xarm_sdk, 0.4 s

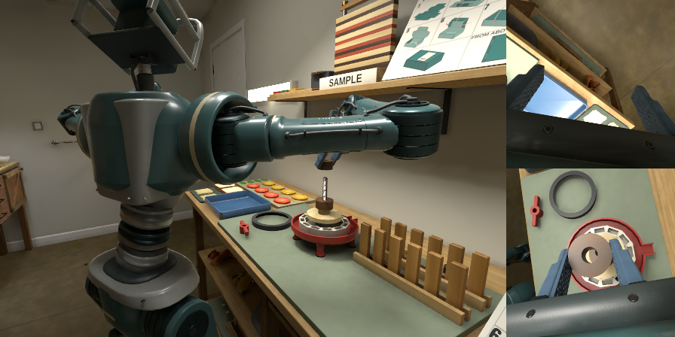R 476 -265 301, 26 51 -82, 88 -47 -1, 47. L 302 359 353, 0 0 -100, 0 100 0, 110. Base. Camera -351 -561 461, 80 56 -20, 57 -82 -2
right.set_servo_cartesian([475.9, -264.6, 301.4, -179.2, -34.8, 61.3])
right.set_gripper_position(361)
left.set_servo_cartesian([302.3, 359.0, 353.0, -179.9, 0.0, -179.9])
left.set_gripper_position(850)
base.move(0.0, 0.0, 0.0)

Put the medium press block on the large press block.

right.set_servo_cartesian([486.5, -262.6, 280.9, -180.0, -35.0, 61.3])
right.set_gripper_position(285)
left.set_servo_cartesian([301.8, 358.7, 353.3, -179.9, 0.0, -179.9])
base.move(0.0, 0.1, 0.0)
